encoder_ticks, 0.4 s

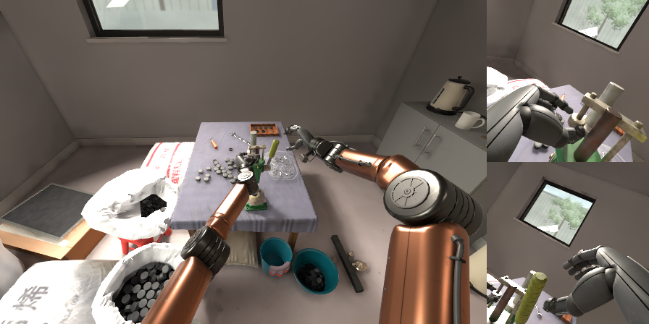R joints 19 48 13 71 -83 -31 62, 733 -188 463, 55 53 -64, 72 9 69, 50, tips 12 8 105, 18 71 105, 3 71 105, -10 72 102. L joints -4 111 116 24 -31 -32 -24, 821 -47 330, 81 -55 -23, -56 -83 0, 13, tips 12 -23 105, 13 -61 105, 5 -36 62, -8 -34 55. Torso joints 29. Camera 67 -2 881, 79 -2 -62, -2 -100 0
2266,2593,2195,2855,1107,1694,2753,50,12,8,105,18,71,105,3,71,105,-10,72,102,1997,3313,3369,2316,1692,1680,1778,13,12,-23,105,13,-61,105,5,-36,62,-8,-34,55,29

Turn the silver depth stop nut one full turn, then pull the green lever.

2265,2593,2195,2854,1106,1695,2753,51,12,8,105,18,71,105,3,71,105,-10,71,102,1996,3310,3368,2309,1693,1683,1781,0,16,-54,90,18,-30,92,6,-36,59,-8,-34,53,29
